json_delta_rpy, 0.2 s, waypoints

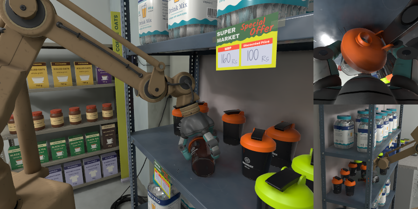R 572 309 54, 40 -11 -91, 92 6 39, 94, tips 0 -59 120, 50 29 119, -48 28 120. Camera 587 -252 330, -29 93 -23, 96 29 -1

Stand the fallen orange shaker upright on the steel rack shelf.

{"arm": {"position": {"x": 0.0, "y": 0.1, "z": -0.1}, "grip": 0.56, "thumb": {"thumb_x": 0.0, "thumb_y": 15.2, "thumb_z": -2.1}, "index": {"index_x": -15.2, "index_y": -9.4, "index_z": -1.9}, "middle": {"middle_x": 15.5, "middle_y": -10.1, "middle_z": -3.1}}}
